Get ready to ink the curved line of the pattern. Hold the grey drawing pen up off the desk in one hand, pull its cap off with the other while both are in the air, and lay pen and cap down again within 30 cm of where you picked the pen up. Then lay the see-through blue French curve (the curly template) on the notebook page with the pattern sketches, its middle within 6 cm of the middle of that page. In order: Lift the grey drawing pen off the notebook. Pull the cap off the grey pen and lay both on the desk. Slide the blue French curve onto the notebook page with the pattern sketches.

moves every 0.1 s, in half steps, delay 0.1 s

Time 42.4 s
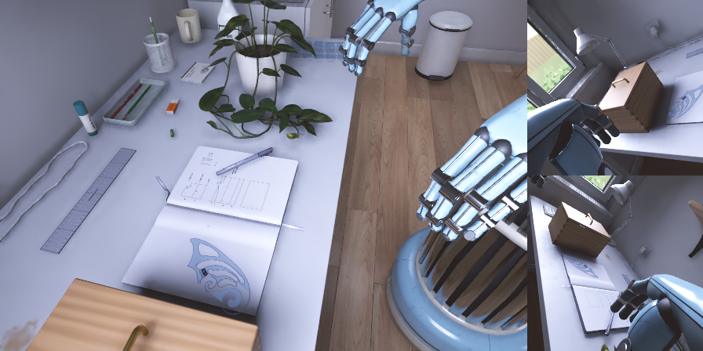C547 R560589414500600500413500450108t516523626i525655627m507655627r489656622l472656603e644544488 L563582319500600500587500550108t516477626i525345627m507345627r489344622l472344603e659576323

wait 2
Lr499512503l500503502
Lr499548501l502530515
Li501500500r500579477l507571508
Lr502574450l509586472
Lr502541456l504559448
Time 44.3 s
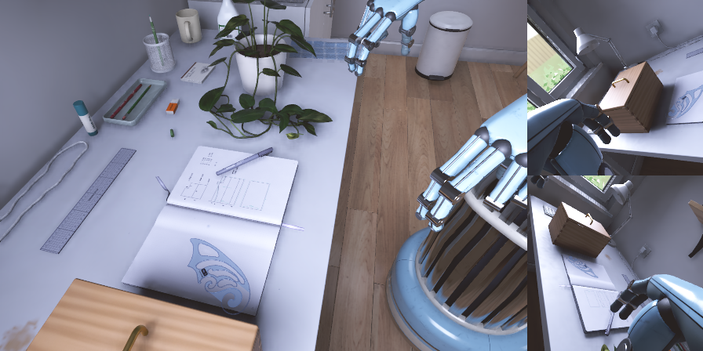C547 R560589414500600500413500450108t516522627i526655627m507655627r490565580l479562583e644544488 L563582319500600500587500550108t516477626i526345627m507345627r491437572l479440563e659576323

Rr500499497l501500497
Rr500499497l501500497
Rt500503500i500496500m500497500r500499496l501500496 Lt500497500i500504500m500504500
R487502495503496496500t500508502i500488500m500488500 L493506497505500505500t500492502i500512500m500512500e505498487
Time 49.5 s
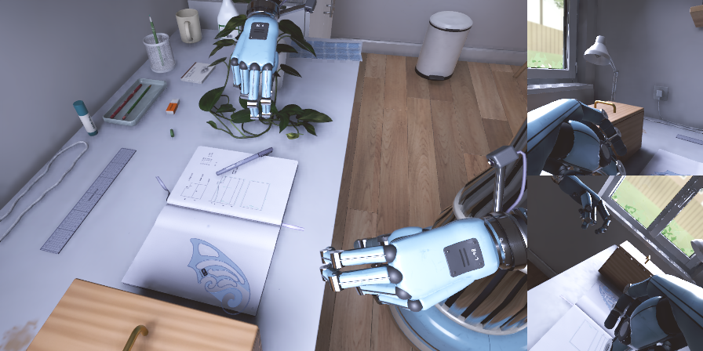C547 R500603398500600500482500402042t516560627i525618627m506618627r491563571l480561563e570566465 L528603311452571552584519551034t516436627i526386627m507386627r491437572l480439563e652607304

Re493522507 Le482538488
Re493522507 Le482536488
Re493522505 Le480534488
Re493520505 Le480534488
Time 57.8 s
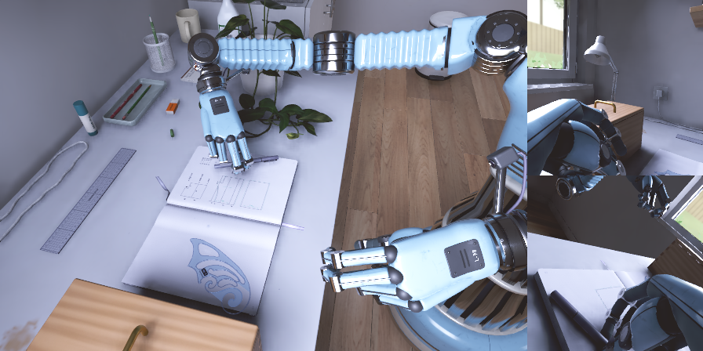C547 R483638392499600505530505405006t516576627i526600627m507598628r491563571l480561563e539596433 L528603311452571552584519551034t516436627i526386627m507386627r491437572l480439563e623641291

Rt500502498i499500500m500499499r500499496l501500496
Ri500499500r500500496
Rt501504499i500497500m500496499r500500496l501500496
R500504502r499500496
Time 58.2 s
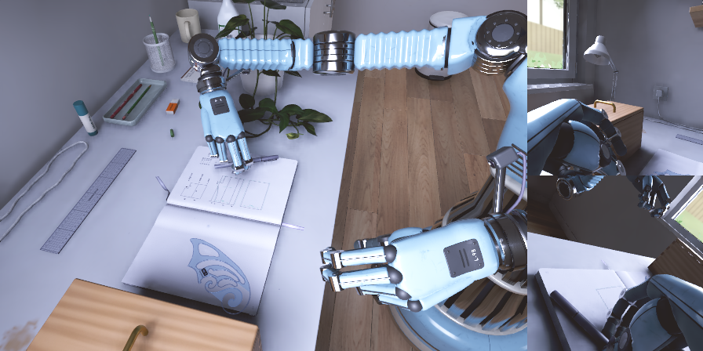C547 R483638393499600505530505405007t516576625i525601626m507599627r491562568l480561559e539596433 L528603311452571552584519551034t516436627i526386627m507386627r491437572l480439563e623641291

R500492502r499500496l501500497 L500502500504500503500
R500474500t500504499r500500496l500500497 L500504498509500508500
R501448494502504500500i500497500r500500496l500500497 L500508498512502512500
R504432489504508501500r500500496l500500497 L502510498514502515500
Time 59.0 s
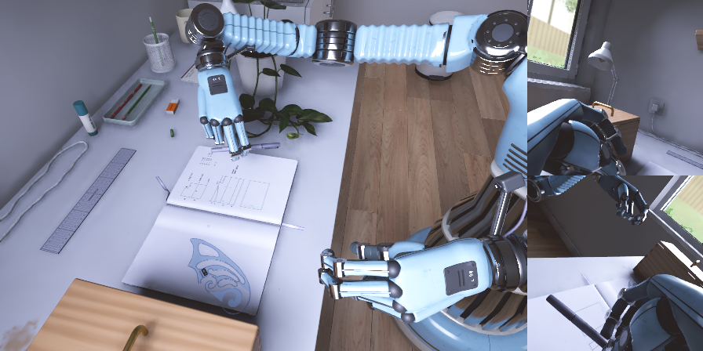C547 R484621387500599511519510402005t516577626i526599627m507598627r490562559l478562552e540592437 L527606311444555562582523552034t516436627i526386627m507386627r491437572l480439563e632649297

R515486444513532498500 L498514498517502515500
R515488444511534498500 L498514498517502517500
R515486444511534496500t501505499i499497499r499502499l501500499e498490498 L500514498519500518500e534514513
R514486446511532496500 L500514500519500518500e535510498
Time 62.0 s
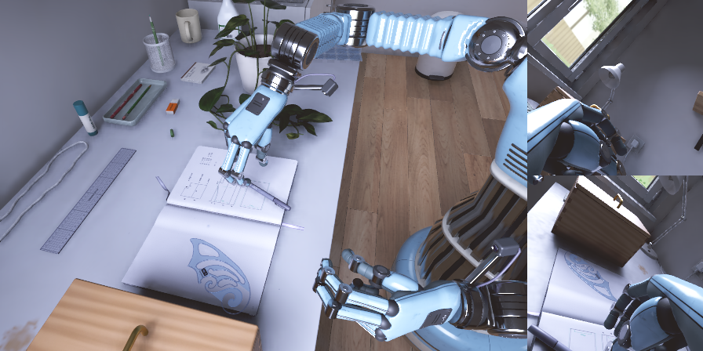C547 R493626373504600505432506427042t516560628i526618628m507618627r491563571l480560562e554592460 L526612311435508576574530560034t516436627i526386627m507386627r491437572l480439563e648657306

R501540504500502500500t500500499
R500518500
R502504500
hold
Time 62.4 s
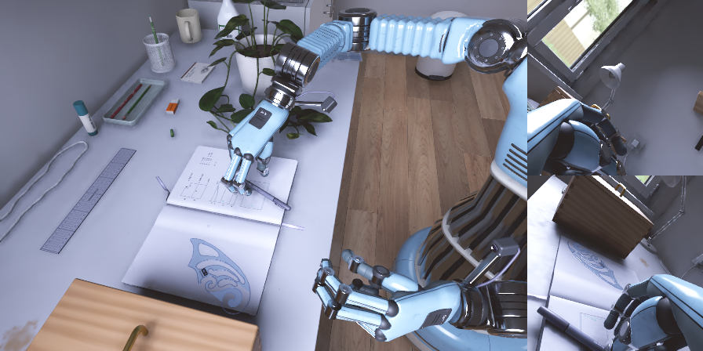C547 R493634374504600504430505428041t516560627i526618628m507618627r491563571l480560562e557596463 L526612311435508576574530560034t516436627i526386627m507386627r491437572l480439563e648658306

hold
hold
hold
R500500502
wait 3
R500506500
R500512500
R500514500
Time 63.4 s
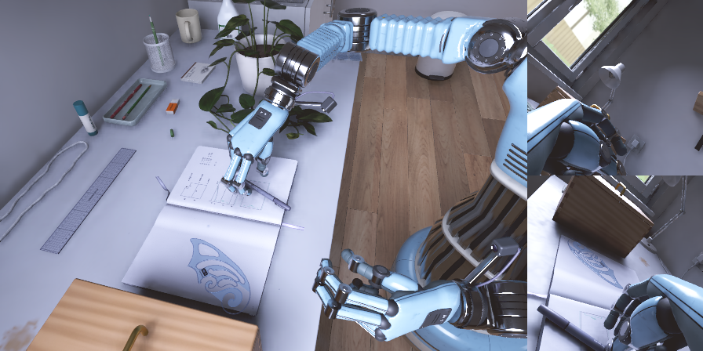C547 R493634374504600504430506428041t516560627i526618628m507618627r491563571l480560562e557597463 L526612311435508576574530560034t516436627i526386627m507386627r491437572l480439563e648657306

R500514500
hold
hold
hold
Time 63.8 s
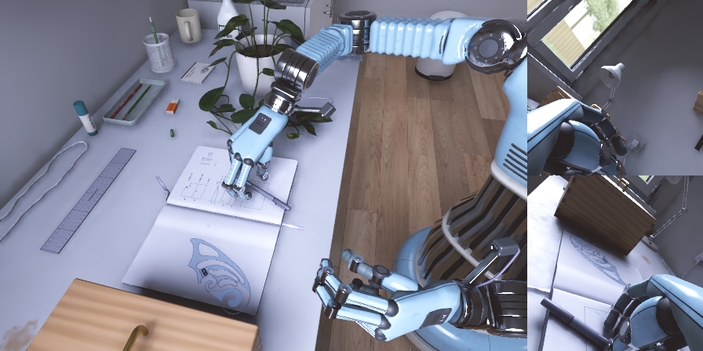C547 R493637374504600504430506428041t516560627i526618627m507618627r491563571l480560562e557598463 L526612311435508576574530560034t516436627i526386627m507386627r491437572l480439563e648658306

R500502500t500505499i500495500m500495500
hold
Rt500505499i500495500m500495500
Rt500505501i500495500m500495500
R502502500t500505500i500495500m500495500
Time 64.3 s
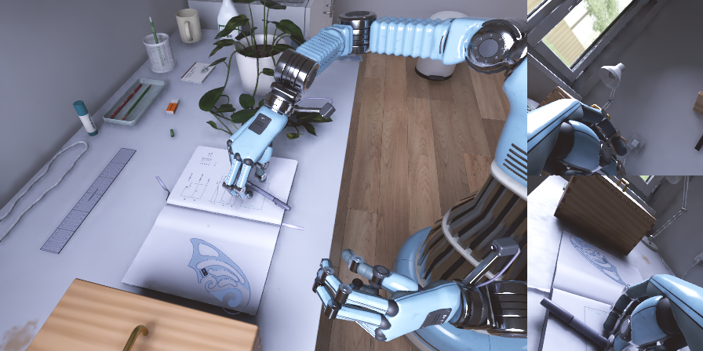C547 R493637374504600504430505428031t516566626i526613627m507613627r491563571l480560562e557598463 L526612311435508576574530560034t516436627i526386627m507386627r491437572l480439563e648657306

Rt500505500i500495500m500495500
R502504500t500505499i500495500m500495500
Ri500495500m500495500
Ri500495501m500495500
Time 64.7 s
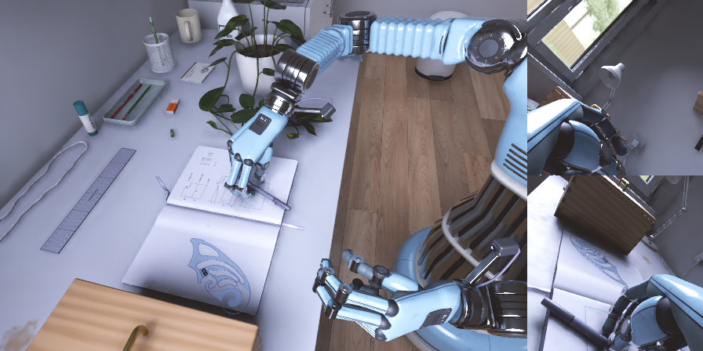C547 R493637374504600504430505428019t516572627i526608627m507607627r491563571l480560562e557598463 L526612311435508576574530560034t516436627i526386627m507386627r491437572l480439563e648657306

R500504500i500495500m500495500
Ri500495500m500495500
Rt500497501i500494500m500495500
R502504502t499494502i499495501m500495500
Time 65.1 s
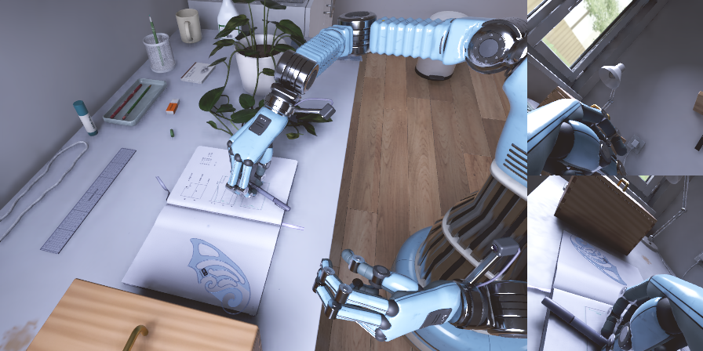C547 R493638374504600504430505428009t517576627i526602627m507601627r491563571l480560562e557599463 L526612311435508576574530560034t516436627i526386627m507386627r491437572l480439563e648657306

Ri499495501m500495500
Rm500499500
Rt500501499i500500499
Rt500504498i500499499m500499499r500500497l501500497
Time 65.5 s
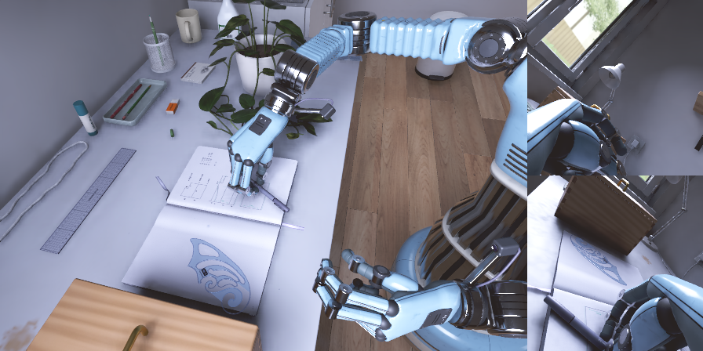C547 R493637374504600504430505428009t516571628i525596628m507596627r491563571l480560562e557599463 L526612311435508576574530560034t516436627i526386627m507386627r491437572l480439563e648657306

Rt500505498r500499496l501500496
Ri499498500
Rt501506497i499494499m499494499r499500496l501500496
R500500500r499500496
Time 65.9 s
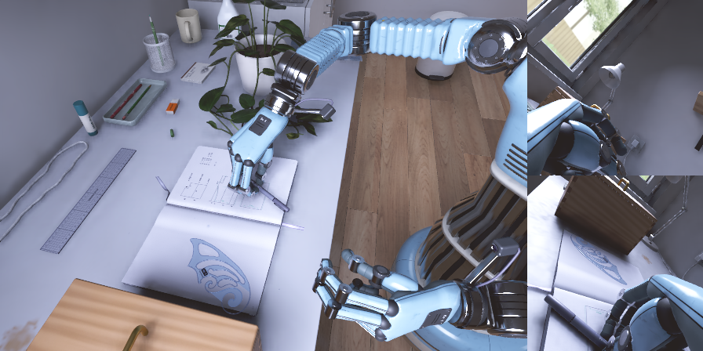C547 R493638374504600504430505428007t516573627i525597627m507596627r491562568l480560559e557599463 L526612311435508576574530560034t516436627i526386627m507386627r491437572l480439563e648658306

R500488500l501500497 L502502502502500502500
R500470500i499496500m500496499r500500496l500500497 L501502504504500503500
R501448494502500500500r500500496l500500497 L501504506505500505500
R503432484505500497500r500500496l500500497 L499504508505502505500
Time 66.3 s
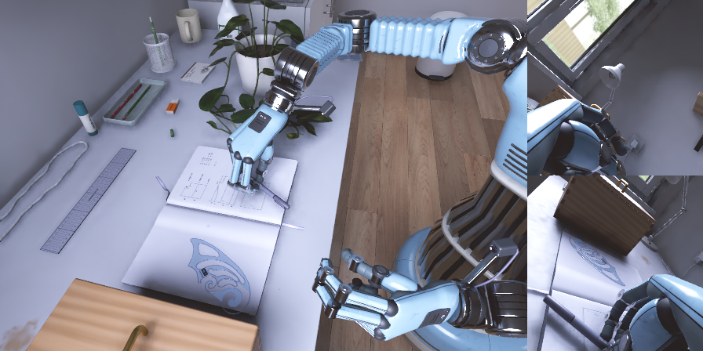C547 R493635375504600504430506428005t516573626i525595627m506594627r491562564l479561555e557597463 L526612312435506576574530560034t516436627i526386627m507386627r491437572l480439563e649658307

R505426462510502490500 L495506515507502505500
R507428440515504483500r499501498l500501498 L490506522507500507500
R509444422521504477500 L485506524505500505500
R510460414523504476500 L484502521
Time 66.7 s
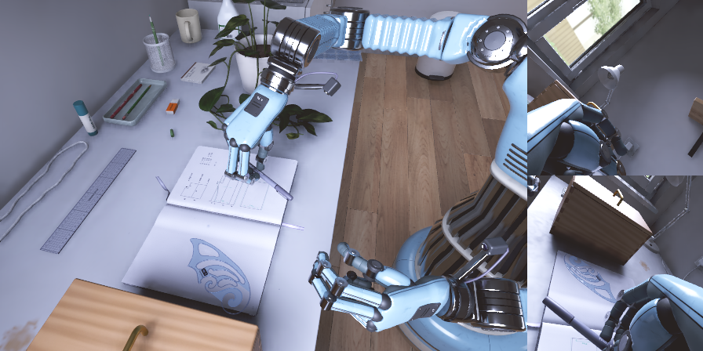C547 R494620367512599511430516430005t516573626i525595628m507594627r491562560l479561552e548591452 L524613315436500577573531561034t516436627i526386627m507386627r491437572l480439563e648658310

R510468416523504478500r500502499l500501499 L486500520
R509472429520504481500 L488498518
R508478447514502488500 L492498513
R507486463510502492500i499496498r499502499 L492500509
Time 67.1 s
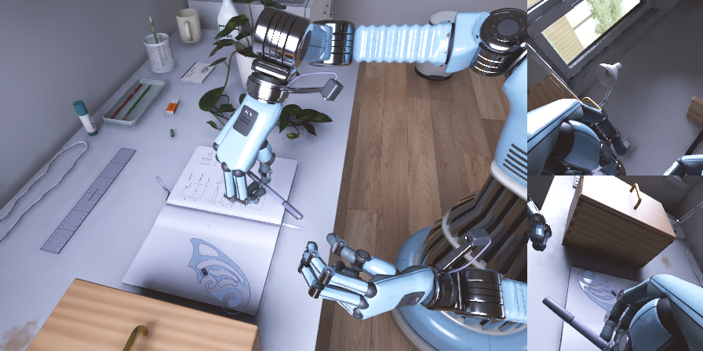C547 R497612350530592527433540438005t516573626i525595628m507594627r491563558l478562551e535586424 L521613320436498577573531562034t516436627i526386627m507386627r491437572l480439563e645659314

R504492480 L497500506
hold
hold
hold
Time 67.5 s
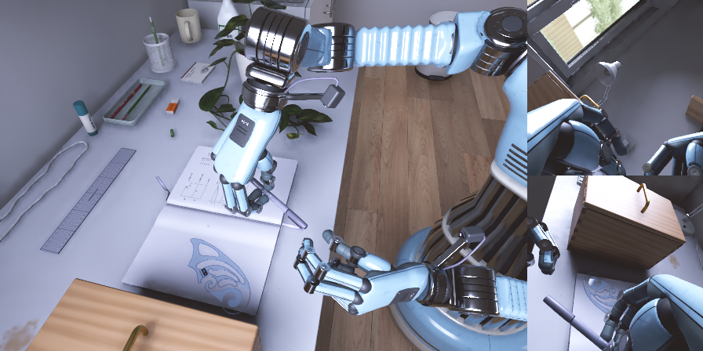C547 R498610345534589531434546440005t516573626i525595627m507594627r490565558l478563551e534584416 L520613321436498577573531561034t516436627i526386627m507386627r491437572l480439563e644659315

L500500500
R502500500
L496496511t500495500i500505500m500505500
L484494530500498502500
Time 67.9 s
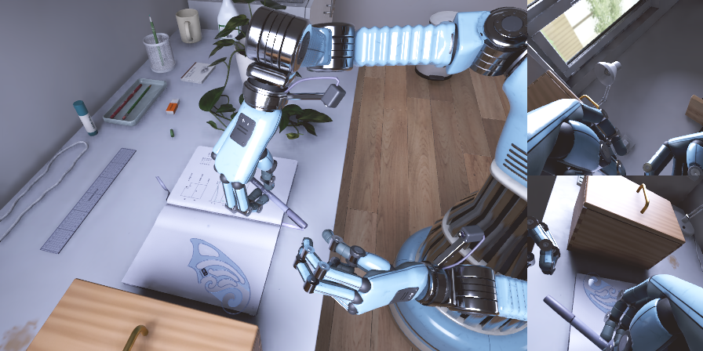C547 R498610345533589531434545440005t516573626i525595627m507594627r490565558l478563551e534584416 L520613321436498577573531561033t516436627i526386627m507386627r491437572l480439563e644659315

Rt500505499m500496498l501500500 L476496540t500495501i500505500m500505500
L474498540t500497501i500501500m500500501
R500498500 L481498527t500496501i500501500m500501500r500500498l501500499
L490498512t499499500r500500499l501500500
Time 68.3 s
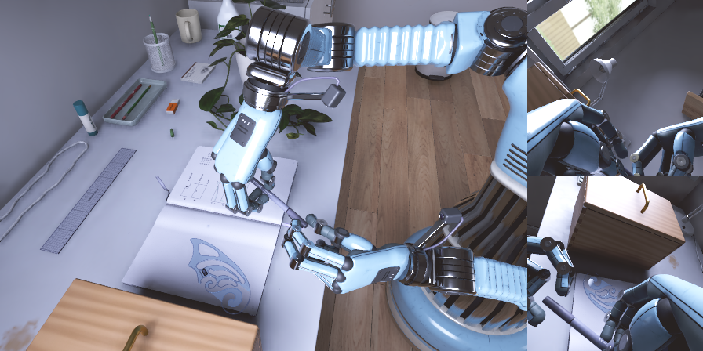C547 R498610345533589531434545440005t516572627i525594627m507594627r490565558l478563551e534584416 L515612329435498576572531562022t517430628i526391627m507391628r491437572l480439563e639658323

Lt500499499i500502499m500502499l500500499
Lt500502500i500501500m500501500l500500501
Lt500503501
Lt500502501
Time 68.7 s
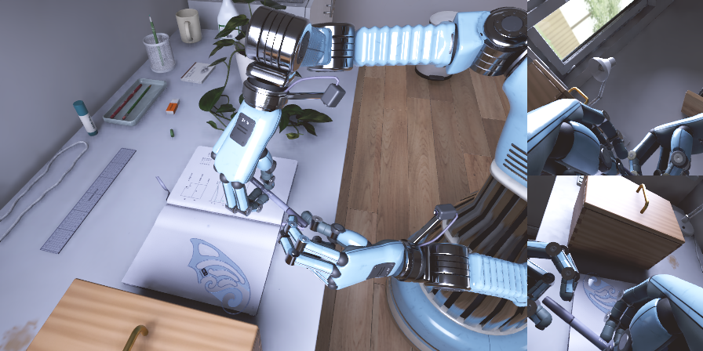C547 R498610345533589531434545440005t516572627i525594627m507594627r490565558l478563551e534584416 L514612330435498576572531562020t516429628i526392627m507392627r491437571l479440563e638658325

Lt500501500l501500500
L502500498t500499499
hold
hold
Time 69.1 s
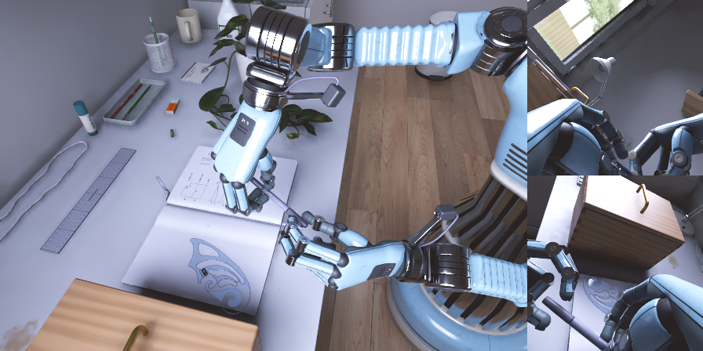C547 R498610345533589531434545440005t516572627i525594627m507594627r490565558l478563551e534584416 L514612330435498576572531562021t516430628i526392627m507392627r491437571l479440563e638658324

Lt500501500
hold
Lt500493499i500505500m500505500
Lt500490499
Li500505500m500505500
Lt500497499i500505500m500505500
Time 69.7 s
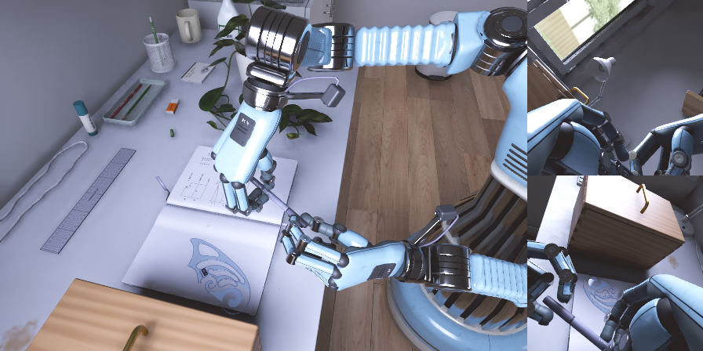C547 R498610345533589531434545440005t516572627i525594627m507594627r490565558l478563551e534584416 L514612330435498576572531562010t516423627i526396627m507397627r491437571l480440563e638658324

Lt500496499i500505500m500505500
Lt500499500i500505500m500505500
Lt500496499i499501500m500501500
Lt501490496i499504498m500503498r499500497l501500497
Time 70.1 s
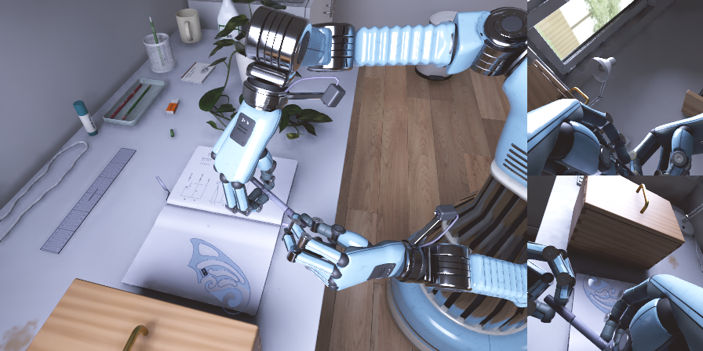C547 R498610345534589531434545440005t516572627i525594627m507594627r490565558l478563551e534584416 L514612330435498576572531562004t516422627i526401628m507402627r491437571l480440563e638658324

Lt501484494i498507497m500506497r499501496
Lt502484494i498509497m499508497l501500496
Li498511497r500500496l501500496
Lt502486494m499508498r500500496
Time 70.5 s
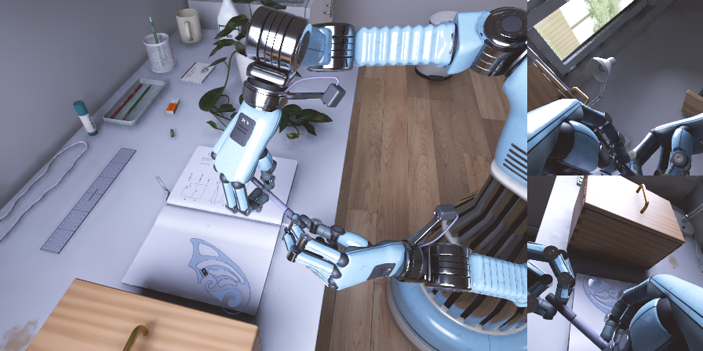C547 R498610345534589530434545440005t516572627i525594627m507594627r490565558l478563551e534584416 L514612330435498576572531562000t516417625i526399627m506404626r490438568l479439559e638658324

Lt502485493i497515496m500507499r500500496l501500497
Lt502485493i497514497m500506499r500500496l500500497
Lt502490495i497513497m500502499r500500496l500500497
Lt502491496i497512497m500501499r500500496l500500497
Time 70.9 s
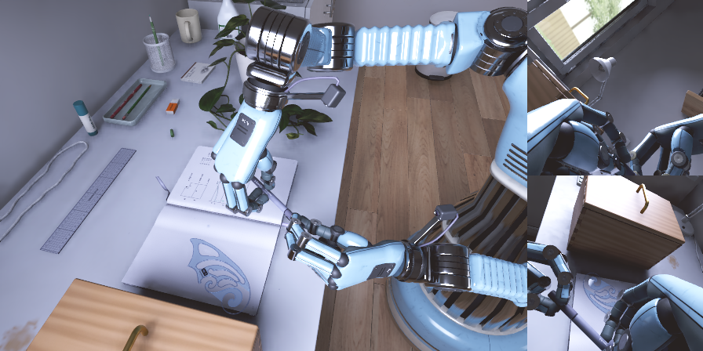C547 R498610345534589530434545440005t516572627i525594626m507593627r490565558l478563551e534584416 L514612330435498576572531562000t516414624i527399628m506409625r491438563l479439555e638658325

L502500498r499499497l501499497
hold
Lt502490496m500502500r499498499l500499498
Rt501505499i500498500 Lt502487494i496513496m500503499r499498499
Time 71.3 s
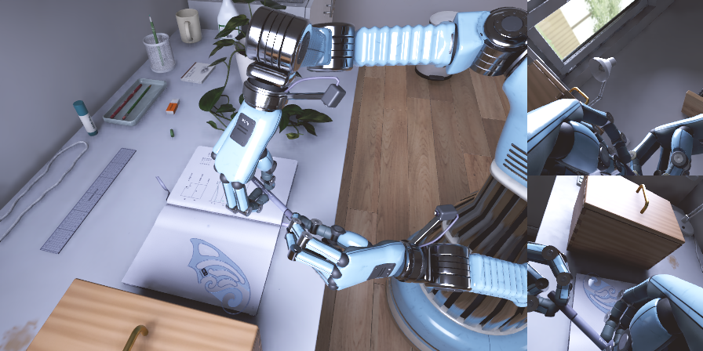C547 R498610345534589530434545440005t516572627i525594626m507593627r490565558l478563551e534584416 L514612330435498576572531562000t516415624i527400628m506409625r491438559l479438552e638658325

Rt500502500i500499500m500499500 Lt502486493i496514496m500504499
Rt500499500i500501500m500501500l500500501 Lr500498499
Rt499496500i500503500m500503500l500500501 Lt502486493m500505498
Rt500494502i500514500m500517500r500498503l501499503 Lt502490495m500504499r500499499
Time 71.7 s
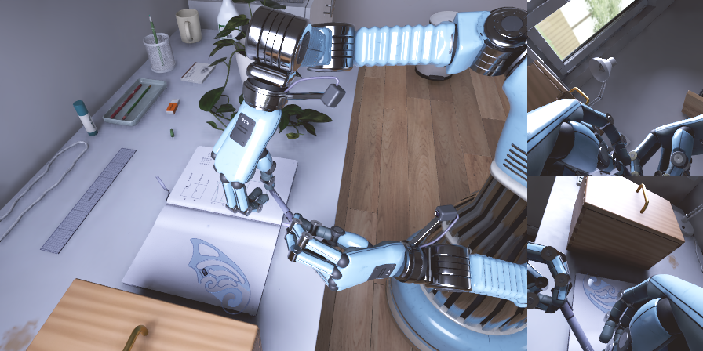C547 R498610345533589530434545440006t516572627i525595627m507593627r490565558l478563551e534584416 L514613330435498576572531562000t515411622i525405627m506408625r490436558l478438551e638658324

Rt499488500i500515500m500517500r501497505l501500504 Li499506498
Rt500497499i500512500r500499509l502499507 Lt502492497
Rt501502498r500500508l501500504
Rt501503499r500500505
